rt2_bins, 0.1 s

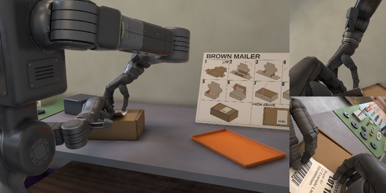R 485 0 91, 0 2 -100, -30 95 2, 37, tips 14 21 124, 21 73 125, 4 72 125, -13 73 122, -27 75 109. L 399 -29 100, 90 3 -44, -41 -28 -87, 0, tips 16 -39 124, 22 -49 125, 4 -52 125, -13 -52 121, -27 -49 110. Base. Camera -586 -718 427, 85 47 -22, 48 -88 -4

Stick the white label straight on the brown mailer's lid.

0 120 126 130 128 128 128 158 128 128 128 128 128 128 128 128 128 128 128 128 128 128 128 129 128 128 128 128 128 254 128 128 128 128 128 128 128 128 128 128 128 128 128 128 128 128 128 128
